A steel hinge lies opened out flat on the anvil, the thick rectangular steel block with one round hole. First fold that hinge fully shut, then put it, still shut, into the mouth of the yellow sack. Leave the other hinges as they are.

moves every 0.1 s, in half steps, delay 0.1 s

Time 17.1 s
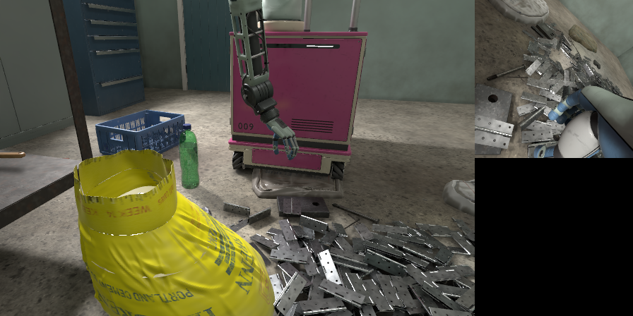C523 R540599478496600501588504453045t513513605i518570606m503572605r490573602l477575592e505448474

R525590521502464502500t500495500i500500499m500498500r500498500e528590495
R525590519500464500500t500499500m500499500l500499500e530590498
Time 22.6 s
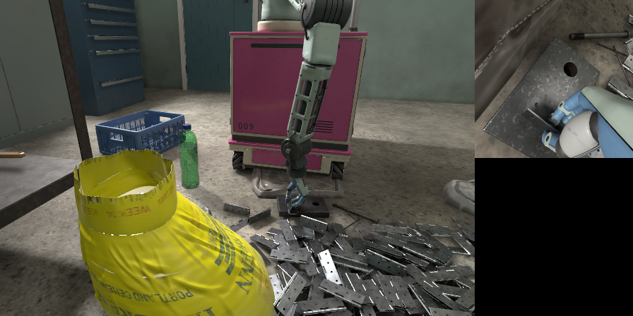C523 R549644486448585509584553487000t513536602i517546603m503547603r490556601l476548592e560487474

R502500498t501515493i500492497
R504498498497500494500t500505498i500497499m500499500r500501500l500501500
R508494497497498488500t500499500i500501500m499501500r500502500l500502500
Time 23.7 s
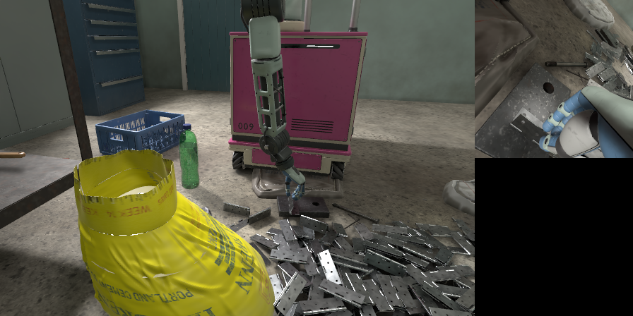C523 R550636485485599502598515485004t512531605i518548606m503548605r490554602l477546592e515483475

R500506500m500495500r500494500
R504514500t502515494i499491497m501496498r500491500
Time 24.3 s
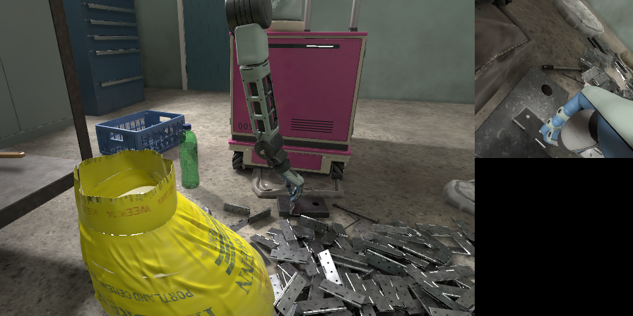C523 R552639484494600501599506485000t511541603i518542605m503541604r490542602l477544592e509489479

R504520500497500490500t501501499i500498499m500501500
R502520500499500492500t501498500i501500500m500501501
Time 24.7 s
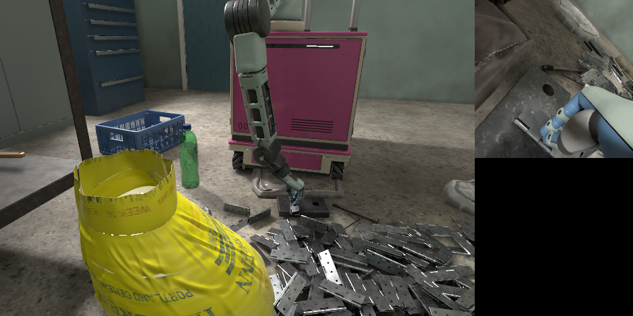C523 R554643484500600500599500485000t511537604i518541605m503542605r490542602l477544592e509494481

R498510502
Rt502516493i499492497m500497499
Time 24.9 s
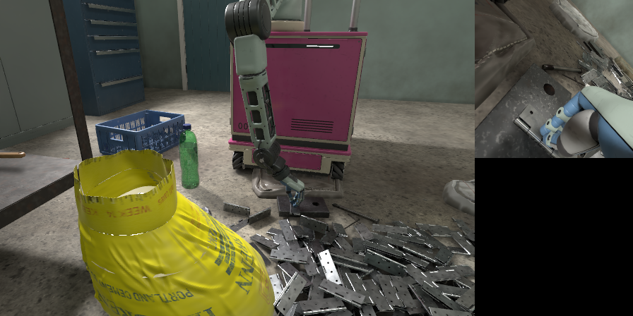C523 R554644484500600500599500485000t511537603i519541605m503542605r490542602l477544592e509495482

R494500503t505529483i498484492m500493496
R490490503t507535476i497480488m501490494
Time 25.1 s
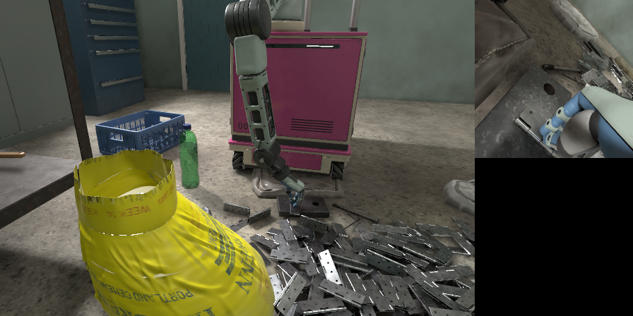C523 R554644484500600500599500485000t511540602i520540605m503542604r490542602l477544592e508495482

R482482502t507531478i497481489
R480480500t507528480
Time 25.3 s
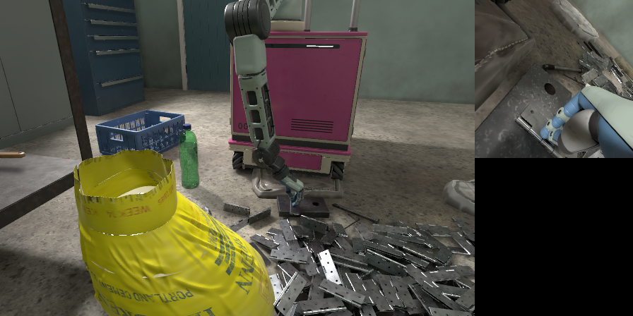C523 R552643485500600500599500485000t511546600i517537603m503543605r490542602l477544592e507493481

R486486502
Rt506527481i498484491
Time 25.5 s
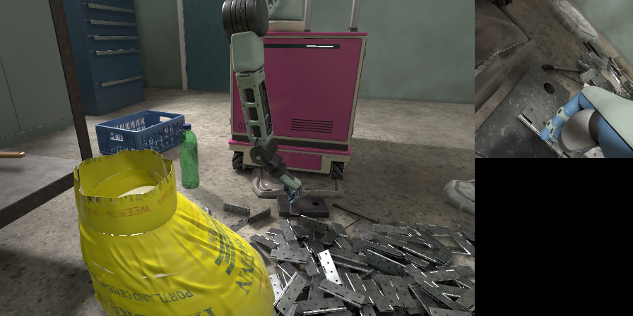C523 R550641485500600500599500485000t512546600i517536603m505543605r490542602l477544592e506491481

hold
hold
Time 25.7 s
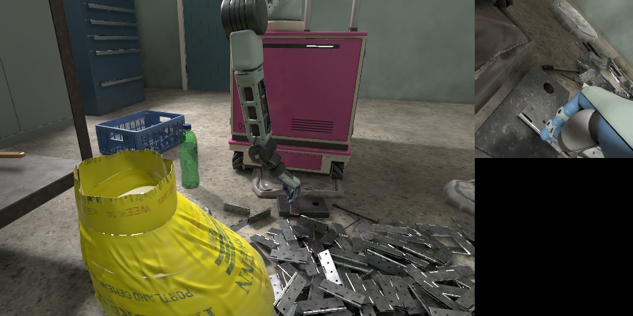C523 R550641485500600500599500485000t512547600i518536603m505544605r490542602l477544592e506491481

Rt504523484i498485490m499493496
Rt503517490i499493495m499491494r500500499
Rt501496503i501515502m500487485r501493493l502497498
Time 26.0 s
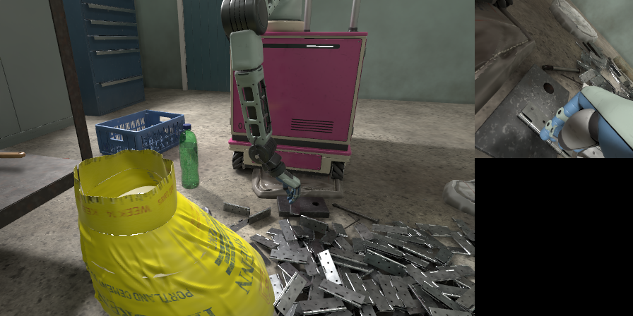C523 R550641485500600500599500485000t512547600i518536603m504544605r490542602l477544592e506491481

Rt500472508i501537504m503488471r503486476l507488488
Rt497451505i501547502m503493464r502490462l508485471
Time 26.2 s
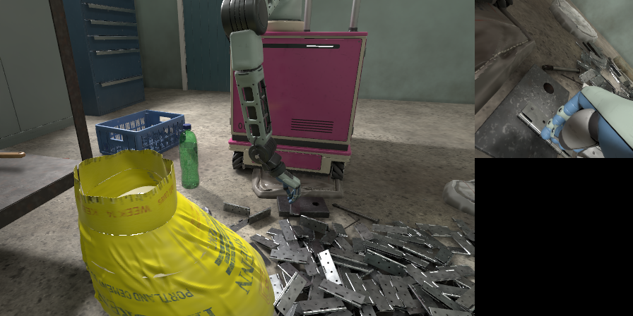C523 R550641485500600500599500485000t510548600i517538603m502543603r490540600l477543591e506491481

Rt499443502i499540501m501497468r501499465l503492465
Rt496460497i497521496m499503485l499502473
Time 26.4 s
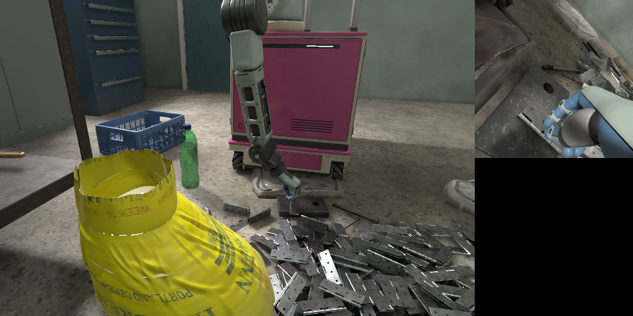C523 R550641485500600500599500485023t511519607i518575607m505534574r493528569l484529571e506491481

Rt501479496i496507498m500501496l498504487
Rt502492498m500500497l499502496
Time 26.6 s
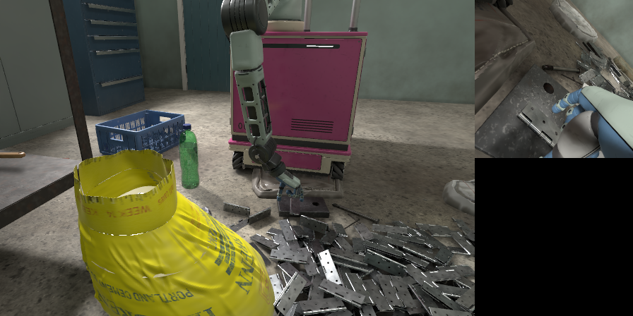C523 R550641485500600500599500485053t510495604i516585604m504537566r492532558l483532553e506491481

Rt501496499r499502498l500500498
Rl500500499
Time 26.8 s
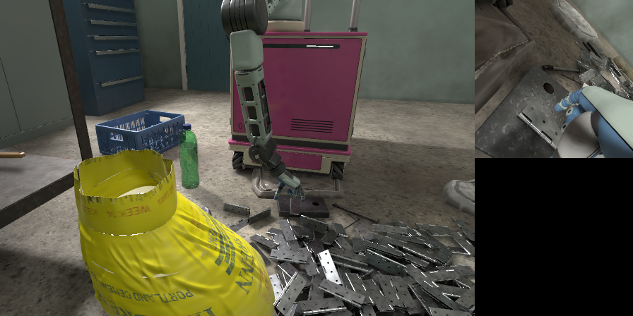C523 R550641485500600500599500485059t511490603i514587604m504536564r492532558l482533551e506491481

Rt501499500m500500499
hold
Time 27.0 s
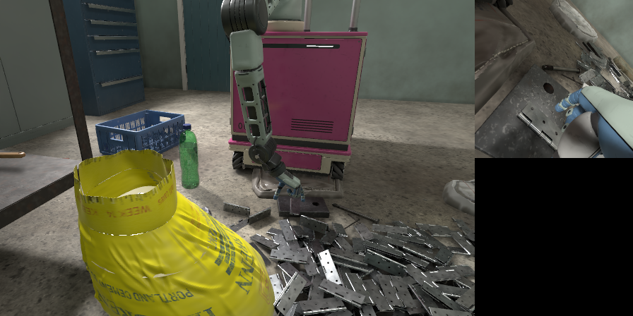C523 R550641485500600500599500485060t512489603i514587604m504537563r491534556l482533550e506491481

Ri499500501m501500499
hold
Ri499502500
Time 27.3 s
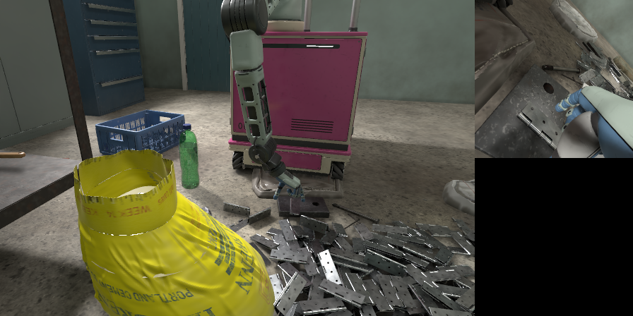C523 R550641485500600500599500485061t512489603i513588604m505537562r491534556l482533550e506491481

hold
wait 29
R517500492500506500500t501509501i500493501
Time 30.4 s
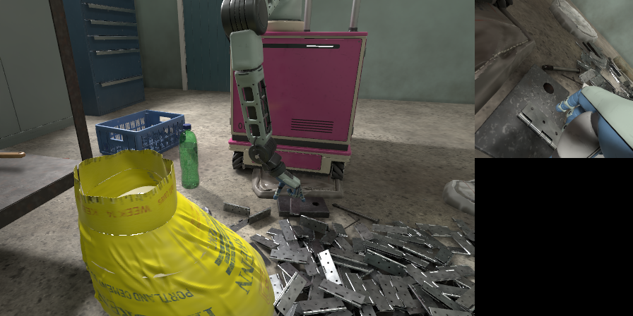C523 R550641485500600500599500485061t512489603i513588604m505537562r491534556l482533550e506491481

R531502486500510500500t501514497i500488495
R523506491t500516490i500488492e500512504
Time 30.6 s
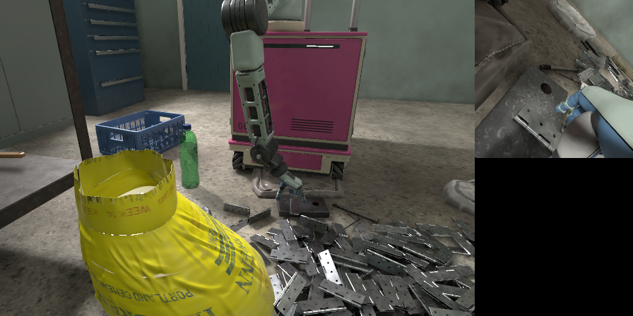C523 R553641483500600500598500481049t513497604i513580606m505537562r491534556l482533550e507492481

R508508497t500512487i500491487
R502510500t500506495i500497497
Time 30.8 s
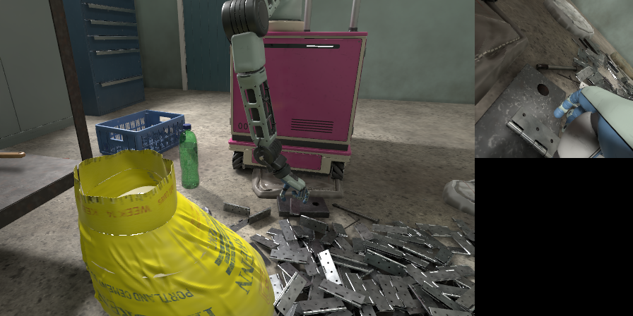C523 R554642483500600500598500481036t513507595i513573597m505537562r491534556l482533550e506493482

R500512502t499504500i500495499m500500498r500500498l500500499
R500512502t499501498i500497496m499500500r500500499l501500500
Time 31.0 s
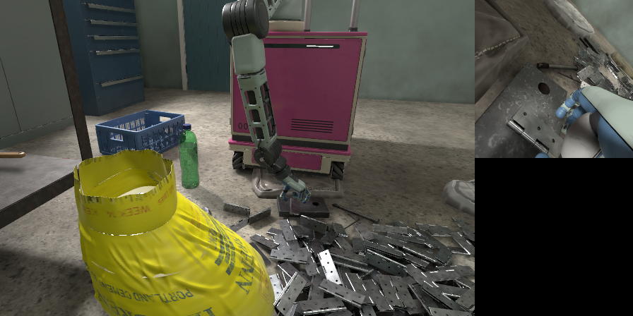C523 R554644483500600500598500481033t513509595i513571597m505537562r491534555l482533550e507495482

R500512500t500501498i500499499m499500500
R500512498t500503499i500498501m500500499r500500498l500500499
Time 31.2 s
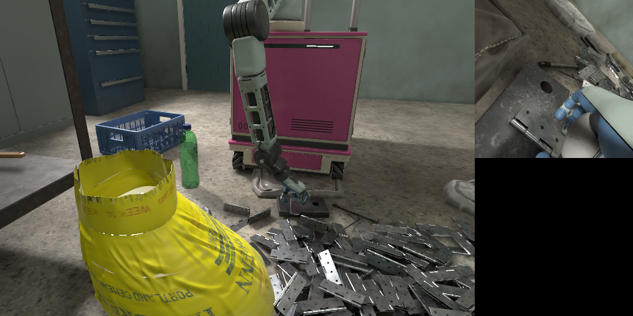C523 R554645483500600500598500481030t513510593i513569594m505537562r491534555l482533550e508496483

R500510500t500500498i500501497m500500501r500500501l500500501
R500510500t500501499i500499498m501500500r500500501l500501500
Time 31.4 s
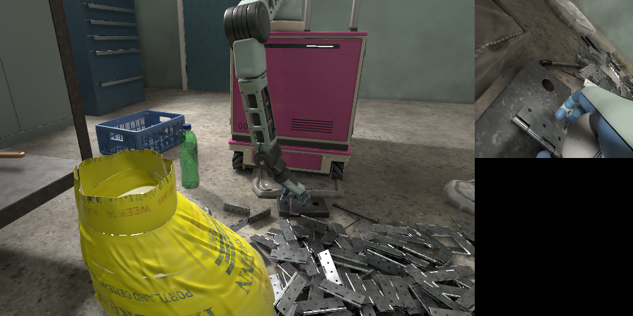C523 R554647483500600500598500481029t513511592i513568595m505537561r491534554l482533549e508498483

R500510500t500498498i500502496m500500501l500500501
R500510500t500501499i500501500
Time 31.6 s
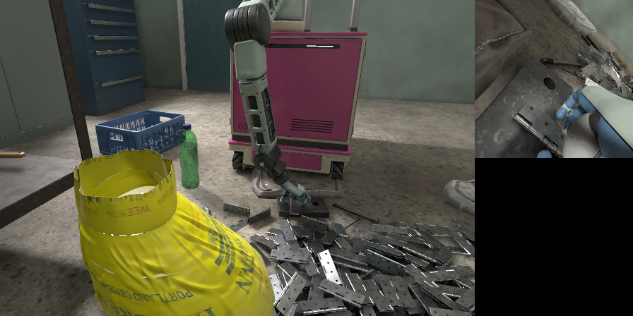C523 R554648483500600500598500481029t513511591i513569593m505537562r491534555l482533550e509499483

R500508500t500504499i500497500m500500499r500500498l500500499
Rt500499500i500500499m500500501r501500500l501500500
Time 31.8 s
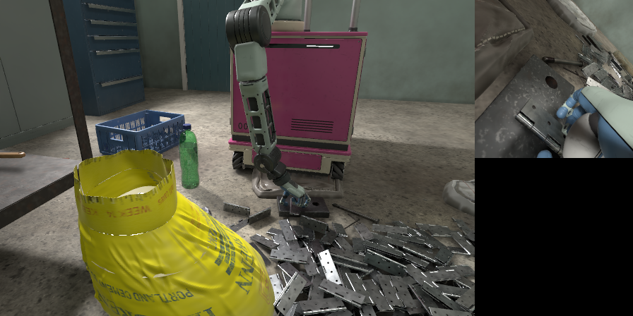C523 R554649483501600500598499481028t513512591i513569591m505537562r491534555l482533550e509500484

Ri500501500r500500501
Rt501501500i501496500m500500501r500500501l500500501
Rt501505500
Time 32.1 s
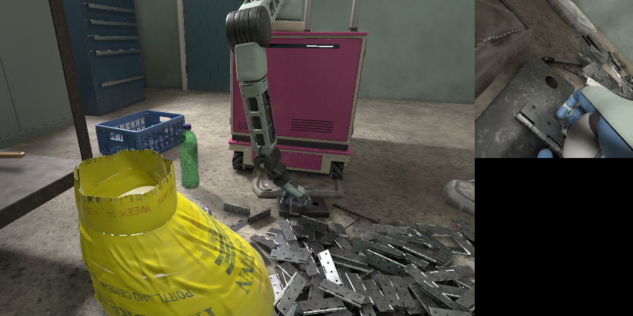C523 R554649483500600500598500481029t513511591i513569591m505536563r492534556l483533550e509500484

hold
Ri500495501
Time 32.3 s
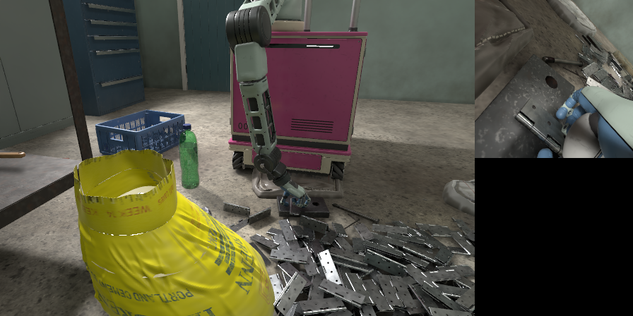C523 R554649483500600500598500481025t513514591i514566591m505536563r492534556l482533550e509500484

hold
Rt500501500i500495501
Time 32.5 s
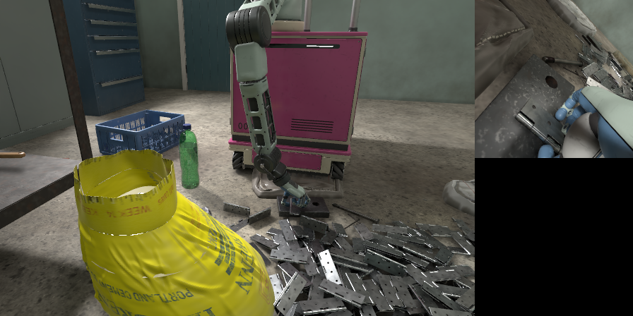C523 R554649483500600500598499481021t514516591i514564591m505536563r492534556l482533551e509500484

Rt500501500i500495501
Ri500500501
Rt500499500i500499500
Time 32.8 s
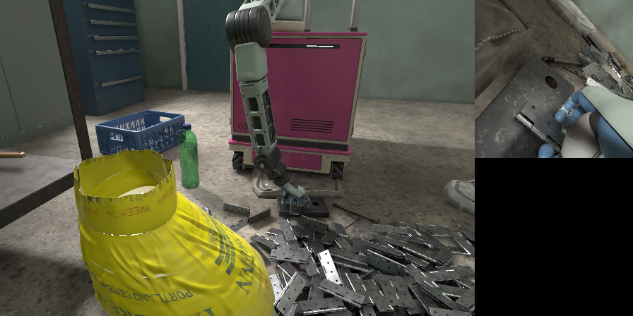C523 R554649483501600500598499481020t514517591i514561591m505536563r492534556l482533551e509500484

Rt500502499i501497499m500500498r500500498l500500498
Ri501496499m500500497
Rt500504499i500495499r500500497l501500498
Rm500500497l501500498
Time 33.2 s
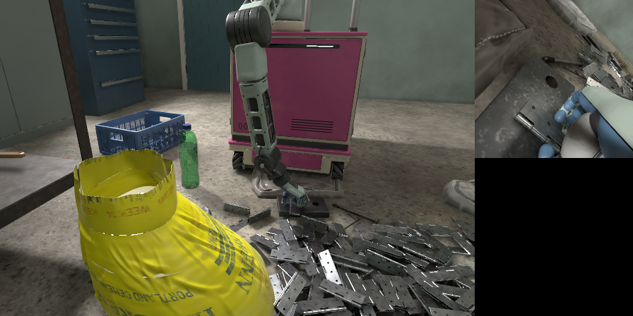C523 R554649483500600500598500481019t513517590i514560591m505537560r492534553l482533548e509500484

Rr500500498
Rm500500497r500500498l500500498
Rr500501498
R498494500l500501499
